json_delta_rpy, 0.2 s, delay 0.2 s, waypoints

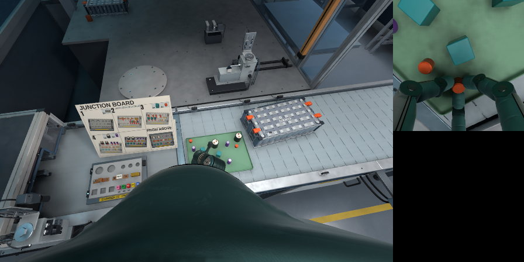R 341 -50 22, 0 0 -100, -86 -50 0, 14, tips 0 -16 152, 13 8 152, -13 7 153. Base. Camera 96 -5 843, 50 -4 -87, -8 -100 0

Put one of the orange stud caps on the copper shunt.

{"arm": {"position": {"x": 0.1, "y": 0.0, "z": 8.8}, "rotation": {"roll": 0.0, "pitch": 0.4, "yaw": -0.4}, "grip": 0.00, "thumb": {"thumb_x": 0.0, "thumb_y": 10.5, "thumb_z": -4.7}, "index": {"index_x": -12.6, "index_y": -7.8, "index_z": -7.6}, "middle": {"middle_x": 13.5, "middle_y": -7.5, "middle_z": -8.0}}}
